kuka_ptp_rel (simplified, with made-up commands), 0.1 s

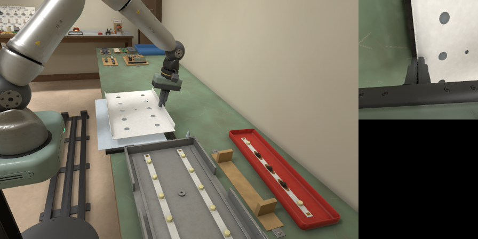R joints -24 37 -12 96 12 60 97, 523 146 47, -20 0 -98, -98 1 20, 1. Torso joints 440. Base. Camera 278 -699 461, 32 82 -48, 94 -33 6

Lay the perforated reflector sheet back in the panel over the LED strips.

PTP_REL {A1 -0.01, A2 -0.11, A3 -0.03, A4 -0.28, A5 -0.06, A6 0.40, A7 0.07}
GRIP(0.4)
